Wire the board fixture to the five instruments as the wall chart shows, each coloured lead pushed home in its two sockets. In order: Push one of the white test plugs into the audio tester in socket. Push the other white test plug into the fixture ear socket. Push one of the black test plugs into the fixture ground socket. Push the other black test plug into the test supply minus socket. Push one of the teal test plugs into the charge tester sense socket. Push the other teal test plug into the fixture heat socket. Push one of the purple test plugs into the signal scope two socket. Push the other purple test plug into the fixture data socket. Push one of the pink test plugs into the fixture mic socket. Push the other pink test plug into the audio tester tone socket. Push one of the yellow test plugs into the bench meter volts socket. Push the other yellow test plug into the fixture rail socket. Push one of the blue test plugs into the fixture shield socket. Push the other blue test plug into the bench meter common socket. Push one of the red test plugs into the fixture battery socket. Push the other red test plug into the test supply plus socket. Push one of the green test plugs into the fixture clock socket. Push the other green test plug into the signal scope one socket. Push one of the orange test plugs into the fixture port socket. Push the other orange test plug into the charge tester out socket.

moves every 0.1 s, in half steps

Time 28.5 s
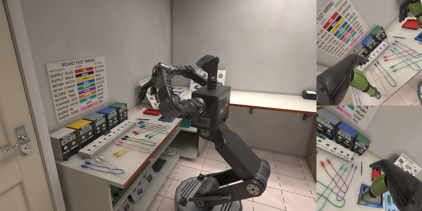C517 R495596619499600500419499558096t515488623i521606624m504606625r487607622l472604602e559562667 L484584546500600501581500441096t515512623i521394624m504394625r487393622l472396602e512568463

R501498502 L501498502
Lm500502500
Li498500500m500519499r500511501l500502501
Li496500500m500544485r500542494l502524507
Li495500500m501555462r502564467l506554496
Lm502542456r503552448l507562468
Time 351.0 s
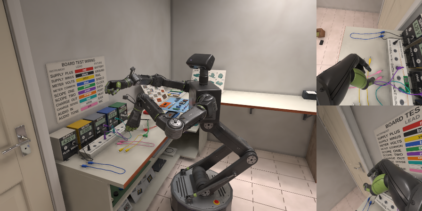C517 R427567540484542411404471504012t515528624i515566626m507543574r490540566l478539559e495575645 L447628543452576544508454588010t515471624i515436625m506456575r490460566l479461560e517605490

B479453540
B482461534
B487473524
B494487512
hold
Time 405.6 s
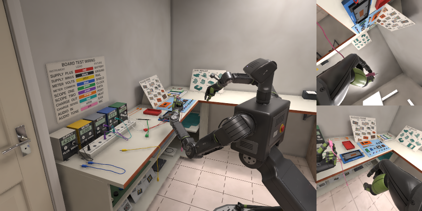C517 R587602608460591494481498598010t515529624i515565626m506544574r490541566l479540559e685571603 L533601617508415552472448419002t514466625i516443625m507455563r490457557l478459552e547647501

L498470494
L497460492
L498452491501500502500
L497446490500502503500
L497438490
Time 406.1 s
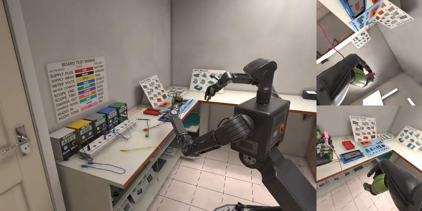C517 R587602608460591494480498598010t515529624i515565626m506544574r490541566l479540559e685571603 L532590616509415552471448420002t514466625i516443625m507455563r490457557l478459552e541643501

L497432490
L497426490501502502500
L497418485501504502500
L497414485498504501500
L500410483500504503500
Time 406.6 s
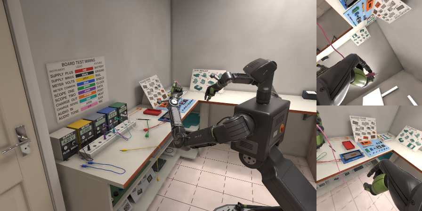C517 R587602608460591494481498598010t515529624i515565626m506544574r490541566l479540559e685571603 L531572613511415552470448420002t514466625i516443625m507455563r490457557l478459552e529630500

L501408482
L503408480500502503500
L503408480e464426492
L503412480500504500500e471428494
L505418479
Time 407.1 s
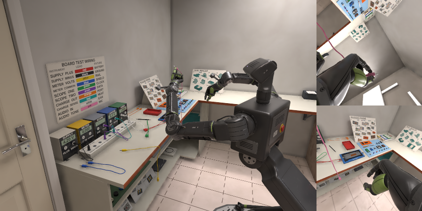C517 R587602608460591494480498598010t515529624i515565626m506544574r490541566l479540559e685571603 L532546609514416552469447421002t514466625i516443625m507455563r490457557l478459552e519611498

L506426481501502502500
L506430481500502503500
L505438484
L505446484
L505454484
